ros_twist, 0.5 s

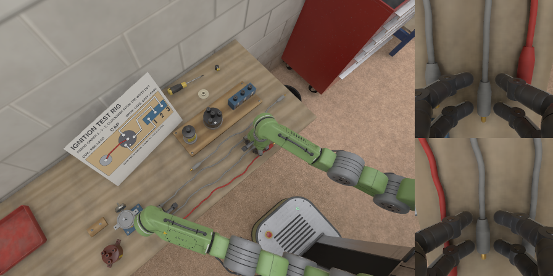R 566 -2 22, 0 0 -100, 100 1 0, 22, tips 18 -19 147, 18 19 146, -18 19 146, -18 -19 146. L 558 508 22, 0 -1 -100, -100 -2 0, 22, tips 18 19 147, 18 -19 147, -18 -19 146, -18 19 146. Base. Camera 436 348 1099, 26 -18 -95, -62 -78 -2

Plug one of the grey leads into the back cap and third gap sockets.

right_twist: {linear: {x: 0.000, y: 0.000, z: -0.013}, angular: {x: 0.00, y: 0.00, z: 0.00}}
right_gripper: {position: 0.022}
right_thumb: {thumb_x: 0.000, thumb_y: 0.000, thumb_z: 0.000}
right_index: {index_x: 0.000, index_y: 0.000, index_z: 0.000}
right_middle: {middle_x: 0.000, middle_y: 0.000, middle_z: 0.000}
right_ring: {ring_x: 0.000, ring_y: 0.000, ring_z: 0.000}
left_twist: {linear: {x: -0.001, y: 0.000, z: -0.013}, angular: {x: 0.01, y: 0.00, z: 0.00}}
left_gripper: {position: 0.022}
left_thumb: {thumb_x: 0.000, thumb_y: 0.000, thumb_z: 0.000}
left_index: {index_x: 0.000, index_y: 0.000, index_z: 0.000}
left_middle: {middle_x: 0.000, middle_y: 0.000, middle_z: 0.000}
left_ring: {ring_x: 0.000, ring_y: 0.000, ring_z: 0.000}
cmd_vel: {linear: {x: 0.000, y: 0.000}, angular: {z: 0.000}}
